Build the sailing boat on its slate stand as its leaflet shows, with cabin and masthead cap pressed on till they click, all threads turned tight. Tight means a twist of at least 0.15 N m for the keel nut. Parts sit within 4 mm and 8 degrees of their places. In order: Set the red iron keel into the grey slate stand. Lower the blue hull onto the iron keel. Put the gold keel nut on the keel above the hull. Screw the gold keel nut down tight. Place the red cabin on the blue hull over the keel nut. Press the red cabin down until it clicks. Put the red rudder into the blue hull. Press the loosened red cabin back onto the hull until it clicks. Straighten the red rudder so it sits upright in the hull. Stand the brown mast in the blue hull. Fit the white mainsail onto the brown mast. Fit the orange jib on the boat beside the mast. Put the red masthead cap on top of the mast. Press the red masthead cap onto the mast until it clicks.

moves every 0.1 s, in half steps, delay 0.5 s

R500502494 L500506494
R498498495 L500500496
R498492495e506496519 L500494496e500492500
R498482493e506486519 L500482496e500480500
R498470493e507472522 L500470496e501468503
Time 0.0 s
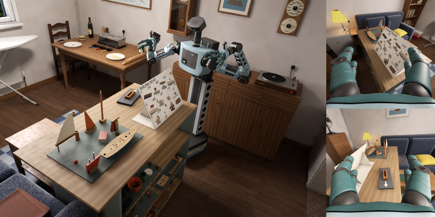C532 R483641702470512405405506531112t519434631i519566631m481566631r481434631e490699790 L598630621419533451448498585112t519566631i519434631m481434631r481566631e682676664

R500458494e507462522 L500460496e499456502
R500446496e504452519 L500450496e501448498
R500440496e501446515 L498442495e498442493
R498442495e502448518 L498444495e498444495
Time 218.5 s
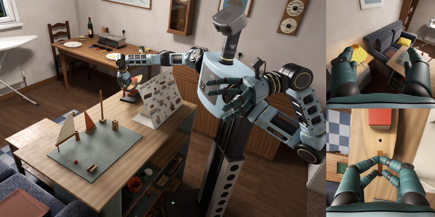C532 R451691622508597521594500467000t519492628i519505627m481510630r481487630e523629608 L549575388407533485484498599112t519566631i519434631m481434631r481566631e644620397

hold
hold
hold
hold
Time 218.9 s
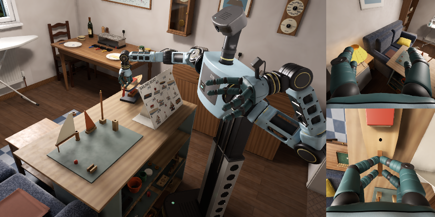C532 R452690623500600502594500467000t519492628i519505627m481510630r481487630e527627612 L549575388407533485484498599112t519566631i519434631m481434631r481566631e644620397

hold
hold
R504500501
hold
hold
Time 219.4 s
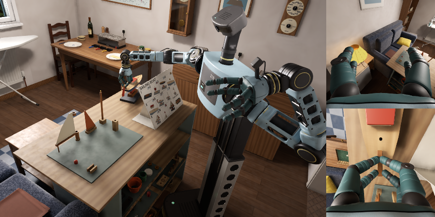C532 R452690624500600500595500467000t519492628i519505627m481510630r481487630e527627612 L549575388407533485484498599112t519566631i519434631m481434631r481566631e644620397

hold
R503500499507500498500
R503500497511502498500
R503500497517502496500
R503500497519500494500
R503500497520500493500
R501500496519500494500
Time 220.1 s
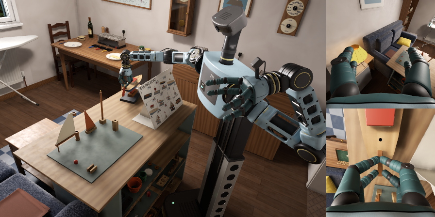C532 R452690624500600501595500467000t519492628i519505627m481510630r481487630e527627612 L549575388407533485484498599112t519566631i519434631m481434631r481566631e644620397

hold
hold
hold
hold
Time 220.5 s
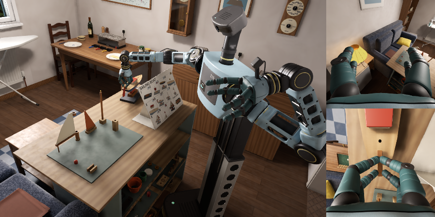C532 R452690624503599511594501467000t519492628i519505627m481510630r481487630e526627611 L549575388407533485484498599112t519566631i519434631m481434631r481566631e644620397

R504506501
R504512501
R504522500
R503524499
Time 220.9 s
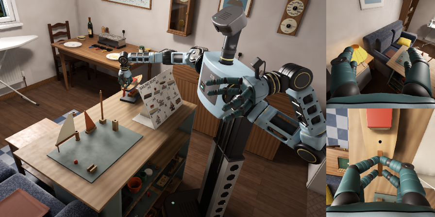C532 R452690623505599516594501467000t519492628i519505627m481510630r481487630e526628611 L549575388407533485484498599112t519566631i519434631m481434631r481566631e644620397

R503520499
hold
hold
R502504501500500500500
hold
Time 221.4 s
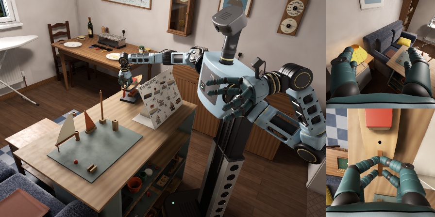C532 R452693624505599516594501467000t519492628i519505627m481510630r481487630e525629610 L549575388407533485484498599112t519566631i519434631m481434631r481566631e644620397

hold
Rt500504499i500493497m500490496r500511496
Rt500499500i500499500m500501500r500501500
Rt500498500i500502500m500502500r500498500
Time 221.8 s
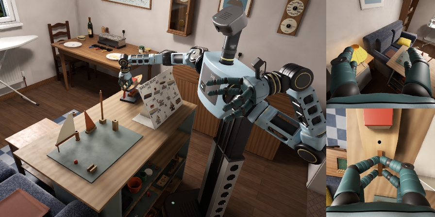C532 R452694623505598517594501467000t519492628i519505627m481510630r481487630e525629610 L549575388407533485484498599112t519566631i519434631m481434631r481566631e644620398

Rt500497500i500503500m500503499r500497499
R502502501r500498499
Rm500501500r500499500
R502492501t500489503i500513503m500508501r500494501
R502478501t500485503i500518503m500508501r500494501
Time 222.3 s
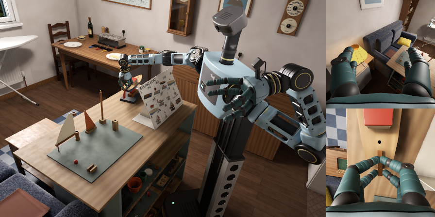C532 R452694623505598517594501467000t519491628i519505627m481512630r481486631e525629610 L549575388407533485484498599112t519566631i519434631m481434631r481566631e644620398

R500460500t500484503i500514503m500508501r500494501
R500440500t500495502i500507502
R503434499t500500501
R504438500
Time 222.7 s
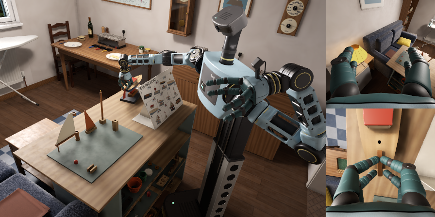C532 R452694623505599517594501467005t519488628i519509628m481515630r481483630e525629610 L549575388407533485484498599112t519566631i519434631m481434631r481566631e644620397

R504454500
hold
hold
hold
